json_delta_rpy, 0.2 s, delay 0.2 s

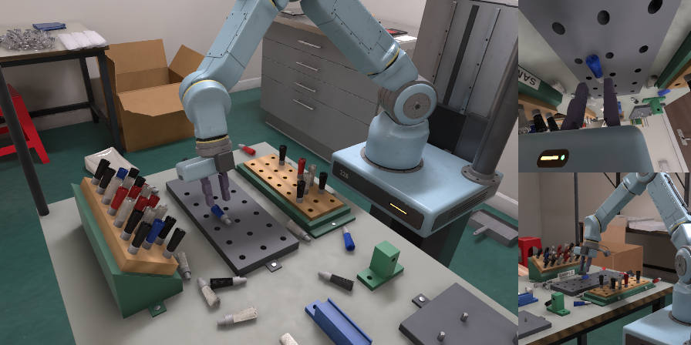R 582 -12 866, -1 31 -95, -100 -3 0, 25. Base. Camera 879 525 1307, -49 -69 -53, -82 56 3

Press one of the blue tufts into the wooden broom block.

{"arm": {"position": {"x": -0.2, "y": 2.5, "z": -11.3}}}
